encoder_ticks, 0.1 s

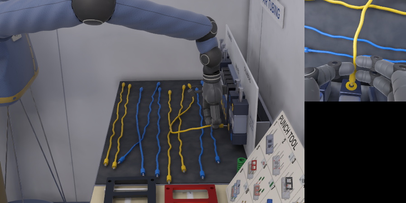R joints 108 32 -125 82 -65 16 45, 911 -286 62, 5 0 -100, -9 100 0, 1, tips 0 -13 158, 15 10 160, -15 11 160. Torso joints 648. Base. Camera 774 -1792 821, -5 91 -40, 100 4 -3
3279,2414,628,2986,1309,2227,2556,1,0,-13,158,15,10,160,-15,11,160,648,0,0,2048

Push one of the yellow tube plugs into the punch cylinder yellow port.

3275,2409,628,2978,1311,2227,2554,0,0,-8,155,15,7,158,-15,7,158,648,0,0,2048
